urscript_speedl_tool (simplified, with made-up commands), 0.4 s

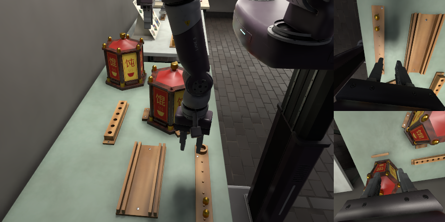R -78 320 1085, -1 100 0, -8 0 -100, 49. L 76 499 507, 0 100 1, -97 0 23, 35. Base. Camera 646, 1 59 81, 100 -1 0

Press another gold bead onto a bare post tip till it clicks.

right: speedl(in_tool([0.000, 0.002, -0.001, 0.00, 0.00, 0.00]), a=5)
right: rq_move(123)
left: speedl(in_tool([0.152, -0.118, 0.130, -0.01, 0.00, -0.28]), a=5)
left: rq_move(152)
set_base([0.000, 0.000, 0.000])
